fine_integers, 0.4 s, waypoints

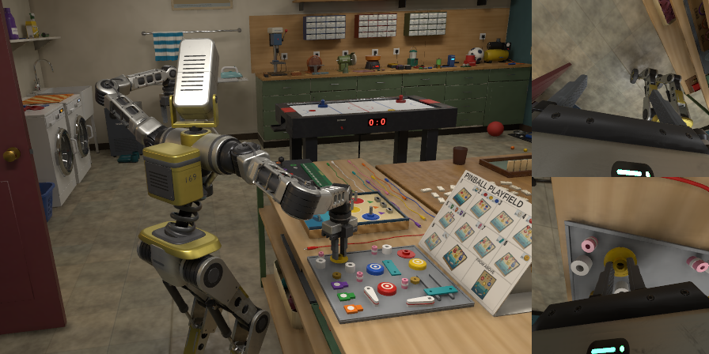R 219 -447 38, 0 0 -100, 97 -26 0, 24. L 294 448 359, 0 0 -100, 0 -100 0, 110. Base. Camera -912 -1145 748, 71 63 -32, 65 -76 -3
21895,-44688,3785,24949,19084,-33,2352,29355,44790,35918,-31410,4,1,11000,0,0,0

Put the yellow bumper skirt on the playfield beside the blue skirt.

34611,-38937,8652,24947,19082,-34,1558,29360,44795,35912,-31411,4,2,11000,-2,3,1
